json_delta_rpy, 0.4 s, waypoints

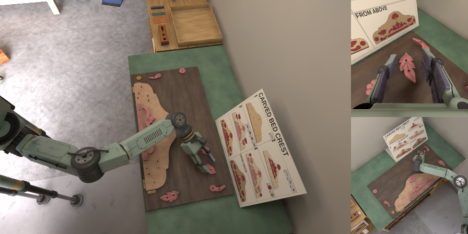R 1000 -47 71, 60 -56 -57, -57 -80 18, 50. Base. Camera 836 -289 1004, 2 45 -90, 100 2 3

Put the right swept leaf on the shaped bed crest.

{"arm": {"position": {"x": 0.6, "y": -2.1, "z": -34.1}, "rotation": {"roll": -0.2, "pitch": -0.4, "yaw": 0.5}}, "base": {"forward": 0.1, "left": 0.1, "turn_left": 0.0}}
